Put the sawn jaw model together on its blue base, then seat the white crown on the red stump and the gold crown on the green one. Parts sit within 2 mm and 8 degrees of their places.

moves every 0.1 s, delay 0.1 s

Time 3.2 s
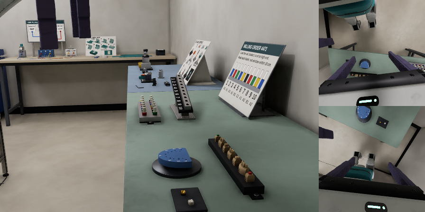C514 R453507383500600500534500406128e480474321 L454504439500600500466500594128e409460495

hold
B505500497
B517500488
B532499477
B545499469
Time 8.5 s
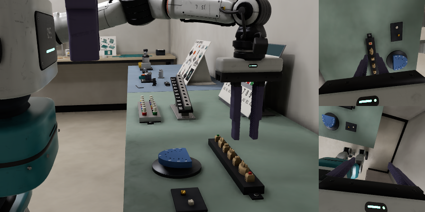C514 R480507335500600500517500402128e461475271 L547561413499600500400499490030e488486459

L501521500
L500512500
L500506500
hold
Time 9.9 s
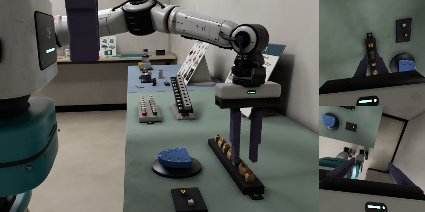C514 R480507335500600500517500402128e461475271 L547574414500600500400500490030e489491459

L500512500
L500508500
hold
L500501500
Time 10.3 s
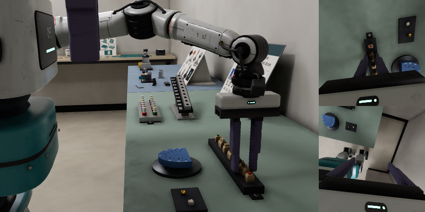C514 R480507335500600500517500402128e461475271 L547579413500600500400500490030e490494459

L500500500500500500479
hold
L500500500
hold
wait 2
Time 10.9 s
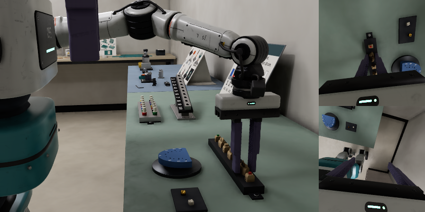C514 R480507335500600500517500402128e461475271 L547579413500600500400500490019e490494459

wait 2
L500497500
L500493500
L500486500
L499481501
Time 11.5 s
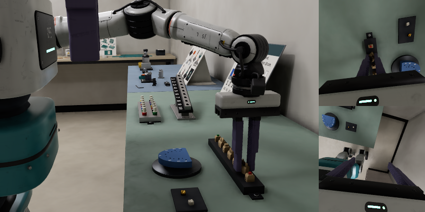C514 R480507335500600500517500402128e461475271 L547578413500600500400500490019e490493459

L492480503
L484483506
L475487510
L467491514
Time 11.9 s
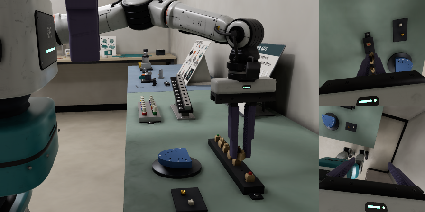C514 R480507335500600500517500402128e461475271 L543570415501600500400501490019e488487464

L460495516
L456498517
L455500518500501502500e484484531
L456500518e483485528
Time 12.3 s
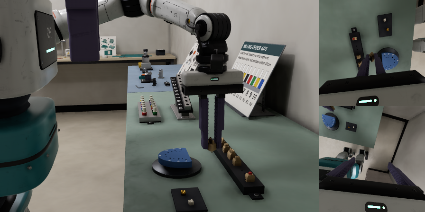C514 R480507335500600500517500402128e461475271 L529567420501600500400501490019e482478479

L459500517e483487525
L463501515
L471504512
L480506508
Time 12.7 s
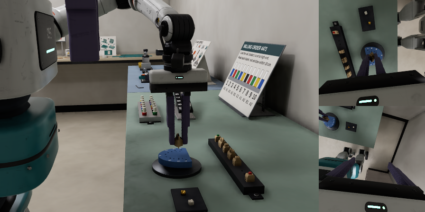C514 R480507335500600500517500402128e461475271 L510567428500600500400500491019e475472490

L490508504
L497510501
L500508500
L500504500
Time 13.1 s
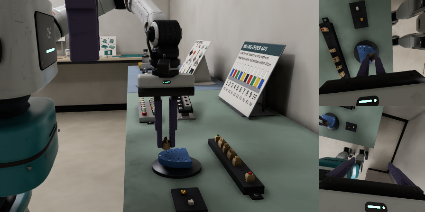C514 R480507335500600500517500402128e461475271 L503570430499600500400499491019e474473492

L500502500
hold
hold
hold
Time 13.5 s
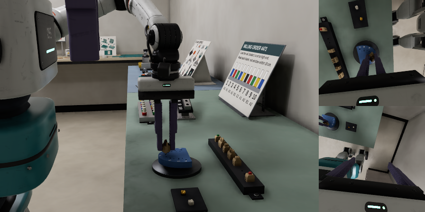C514 R480507335500600500517500402128e461475271 L503572430499600500400499491019e474473492

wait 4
L500501500500499499500
L500503500
L499504500
L499505500
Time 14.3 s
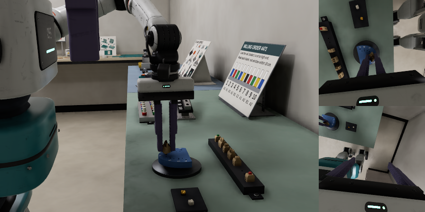C514 R480507335500600500517500402128e461475271 L503572430500600500400500490019e474473492

L500505500
L500505500
L500505500
L500504500
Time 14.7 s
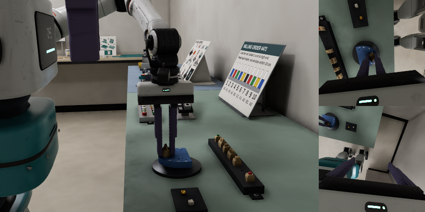C514 R480507335500600500517500402128e461475271 L503575430500600500400500490019e475474492

hold
hold
L500500500
hold
hold
hold
L500500500500500500515
L500500500500500500510
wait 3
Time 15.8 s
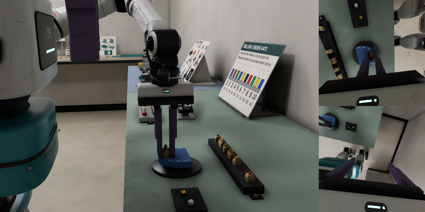C514 R480507335500600500517500402128e461475271 L503575430500600500400500490019e475475492

hold
hold
hold
hold
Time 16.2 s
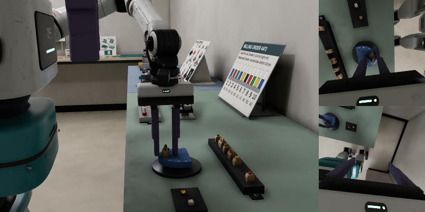C514 R480507335500600500517500402128e461475271 L503575430500600500400500490028e475475492

hold
L500499500
L500497500
L499492500
L499485500
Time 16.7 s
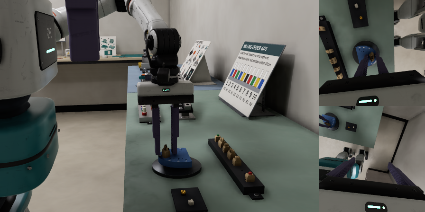C514 R480507335500600500517500402128e461475271 L503574430500600500400500490029e475474492

L503483502500500500504
L509488506
L517494511
L525497516500500500497
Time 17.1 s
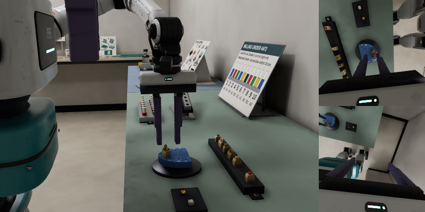C514 R480507335500600500517500402128e461475271 L506568432500600500400500490033e473472494

L532498520
L537499524
L540500526e504509500
L541500526e506509497
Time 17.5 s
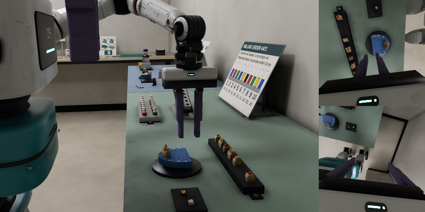C514 R480507335500600500517500402128e461475271 L520567442500600500400500490030e473476496

L540501524e508511495
L536505523e509513494
L531508520
L524509515
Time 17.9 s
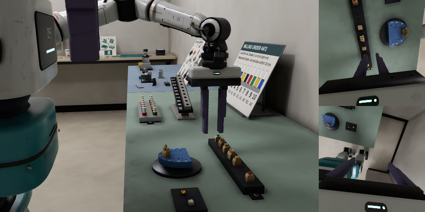C514 R480507335500600500517500402128e461475271 L537569453500600500400500490030e476481494

L515508509
L507506504
L502504501
hold
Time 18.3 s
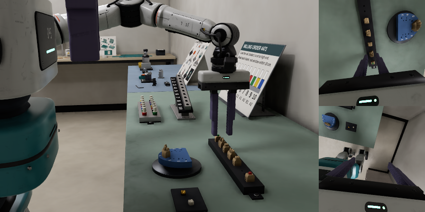C514 R480507335500600500517500402128e461475271 L542572456500600500400500490030e479486492

hold
hold
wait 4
L501505500500500501500
L501510500
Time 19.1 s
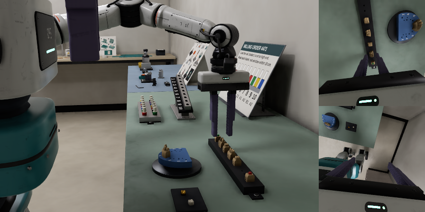C514 R480507335500600500517500402128e461475271 L542572456500600500400500490030e479486492

L501513500
L501512500
L500510499
L500507499
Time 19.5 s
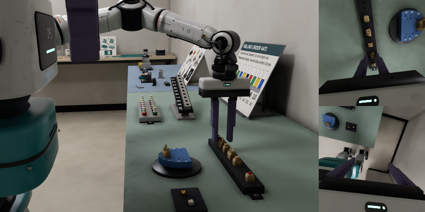C514 R480507335500600500517500402128e461475271 L543577456499600500400499490030e480489491

L500504500
hold
hold
L500500500500500500478
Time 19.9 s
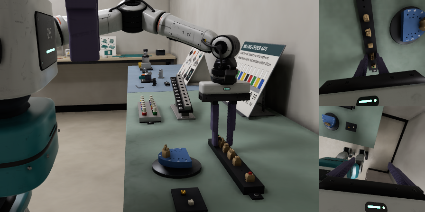C514 R480507335500600500517500402128e461475271 L543579456500600500400500490030e480490491

hold
hold
hold
hold
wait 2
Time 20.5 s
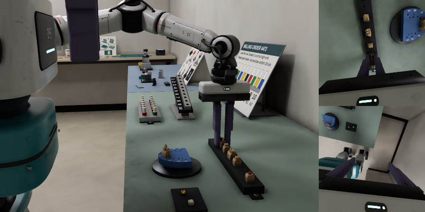C514 R480507335500600500517500402128e461475271 L543579456500600500400500490017e480490491

hold
L500496500
L500492500
L500486500
L499481499
L493477497500505500500
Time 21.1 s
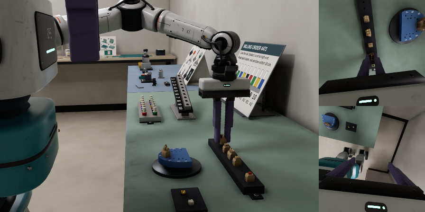C514 R480507335500600500517500402128e461475271 L543576456500600500400500490017e480488492

L487476494500511500500
L480480490500517500500
L473487486500522501500e490486508
L468493483500527501500
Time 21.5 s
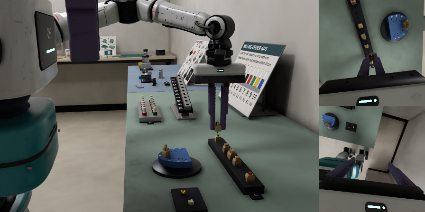C514 R480507335500600500517500402128e461475271 L537566453500600500400500506017e477482495

L465498481500529501500
L464500481500530501500
L465500481499530501500
L467500483499527501500
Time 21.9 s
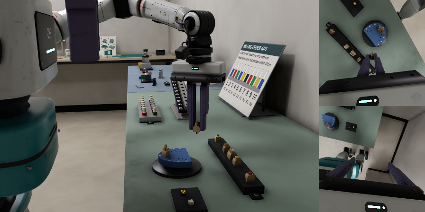C514 R480507335500600500517500402128e461475271 L522564445500600500412500548017e473479498

L470501485500524500500e496495502
L477502488500519500500
L484504491500513501500
L491509495500507501500
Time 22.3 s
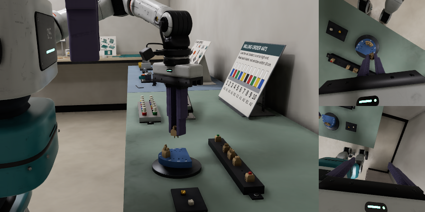C514 R480507335500600500517500402128e461475271 L510565438501600500435500576017e471477500

L495513497
L497513498
L498511499
L500507500
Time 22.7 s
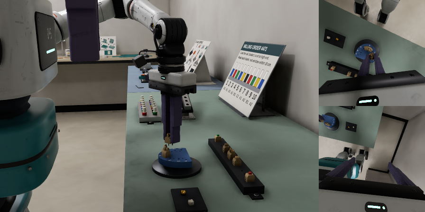C514 R480507335500600500517500402128e461475271 L507569437500600500440500580017e472479499

L500504500
hold
hold
hold
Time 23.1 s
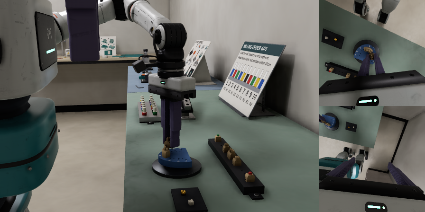C514 R480507335500600500517500402128e461475271 L507571437500600500440500580017e473480499

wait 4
L500501499
L500503499
L500504499
L500504500
L500505500
